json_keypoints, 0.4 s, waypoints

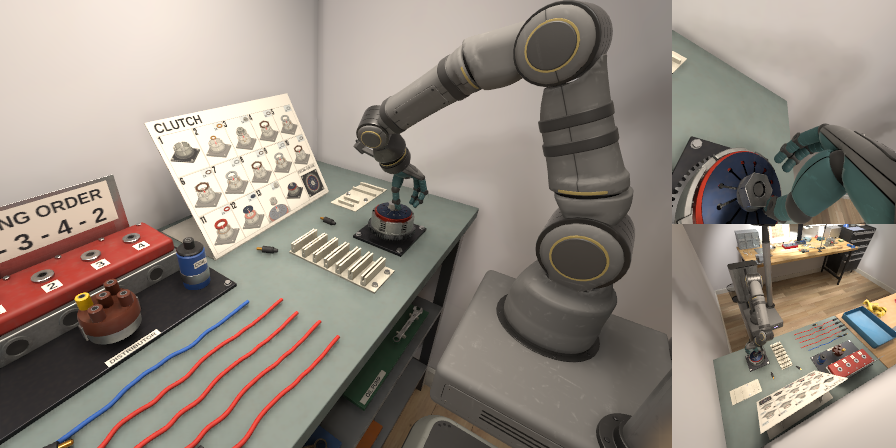R 388 -152 87, 0 0 -100, -52 -85 0, 34, tips 6 16 104, 20 63 105, 6 63 105. Base. Camera 121 536 452, 48 -72 -51, -82 -57 3
{"arm": {"points": [388.0, -151.8, 207.3, 402.3, -128.9, 87.3, 374.2, -174.9, 87.3], "thumb": [6.2, 16.5, 103.8], "index": [20.4, 63.1, 105.1], "middle": [5.6, 62.8, 105.1]}, "base": [0.0, 0.0, 0.000]}

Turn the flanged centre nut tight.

{"arm": {"points": [403.4, -146.9, 206.2, 419.6, -121.0, 86.2, 387.8, -173.0, 86.2], "thumb": [13.3, 10.9, 104.6], "index": [20.4, 63.2, 105.1], "middle": [5.5, 63.0, 105.2]}, "base": [0.1, 0.0, 0.000]}
